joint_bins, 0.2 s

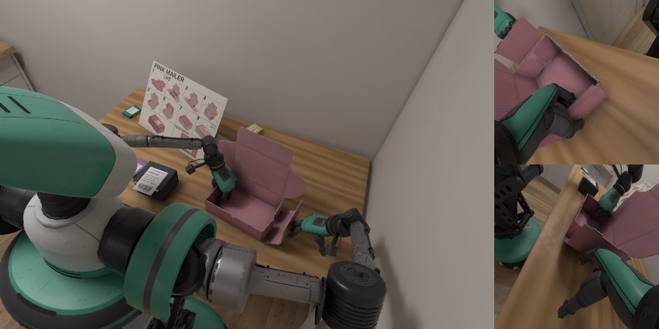R joints -50 97 20 88 136 -56 -96, 360 -443 55, -3 -6 -100, 27 96 -6, 96, tips 17 -12 123, 24 106 124, 6 104 126, -10 40 67, -22 39 60. L joints 68 7 -88 65 89 -65 -56, 439 -86 21, 8 21 -97, 33 92 23, 5, tips 14 -33 123, 24 -54 124, 6 -52 123, -10 -43 56, -22 -42 51. Torso joints 357. Base. Camera -160 -376 937, 64 20 -74, 37 -93 6

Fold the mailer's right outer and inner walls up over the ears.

128 128 128 128 128 128 128 255 128 128 128 128 128 128 128 129 128 128 128 128 128 128 128 128 128 128 128 128 128 128 0 128 128 128 128 128 128 128 128 128 128 128 128 128 128 128 128 128 128 128
